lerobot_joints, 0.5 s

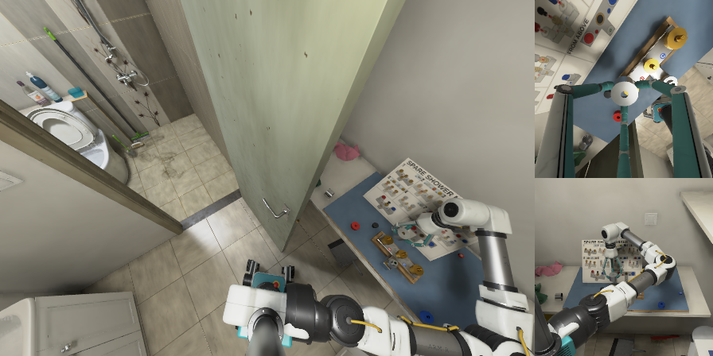R joints 90 97 -73 95 -89 103 37, 374 -572 1006, 1 0 -100, -78 63 -1, 44, tips 0 -27 198, 25 15 199, -25 15 199. Torso joints 322. Base. Camera 92 -2 1831, 50 8 -86, 15 -99 -1
{"j1.pos": 90.2, "j2.pos": 96.7, "j3.pos": -73.5, "j4.pos": 94.8, "j5.pos": -89.0, "j6.pos": 102.8, "j7.pos": 37.0, "grip.pos": 25, "thumb_x.pos": 0.0, "thumb_y.pos": -27.1, "thumb_z.pos": 197.8, "index_x.pos": 24.9, "index_y.pos": 15.0, "index_z.pos": 198.7, "middle_x.pos": -24.7, "middle_y.pos": 15.3, "middle_z.pos": 198.8, "t1.pos": 321.8, "forward.pos": 0.0, "left.pos": 0.0, "turn_left.pos": 0.0}

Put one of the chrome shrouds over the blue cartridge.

{"j1.pos": 86.6, "j2.pos": 114.6, "j3.pos": -72.1, "j4.pos": 94.9, "j5.pos": -86.6, "j6.pos": 101.2, "j7.pos": 19.9, "grip.pos": 17, "thumb_x.pos": 0.0, "thumb_y.pos": -6.1, "thumb_z.pos": 192.8, "index_x.pos": -8.1, "index_y.pos": -2.0, "index_z.pos": 186.7, "middle_x.pos": 9.2, "middle_y.pos": -3.0, "middle_z.pos": 185.7, "t1.pos": 321.7, "forward.pos": -0.1, "left.pos": 0.2, "turn_left.pos": 0.0}
